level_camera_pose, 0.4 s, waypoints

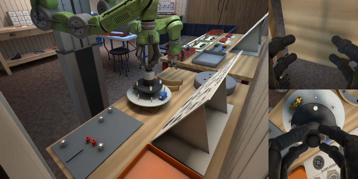R 51 252 631, 0 100 0, 98 0 18, 14, tips 18 -14 147, 18 16 146, -18 18 146, -18 -17 146. L 257 359 884, 22 94 26, -61 34 -72, 60, tips 19 38 146, 18 -38 146, -18 -38 146, -18 38 147. Base. Camera 450, -3 53 85, 100 5 0
R513563408500600500598500518014t500500500i500500500m500500500r500500500 L564590471522594526439534428060t500500500i500500500m500500500r500500500 B500500500

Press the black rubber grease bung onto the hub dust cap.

R513566408500600500598500518000t500508500i500492500m500494500r500506500 Lt500499500i500499500
